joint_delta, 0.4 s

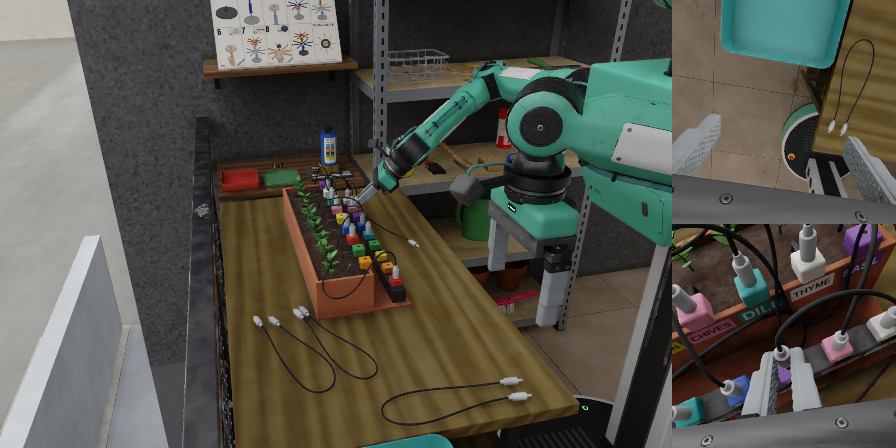R joints 39 84 -64 116 30 -47 73, 558 -509 926, 67 -17 -72, -25 -97 0, 13. L joints 120 58 -106 95 -74 98 -144, 580 380 1201, 0 0 -100, 0 -100 0, 110. Torso joints 684. Base. Camera 902 882 1569, -17 -88 -45, -98 20 -2

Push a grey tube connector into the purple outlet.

R490494496495482506513487
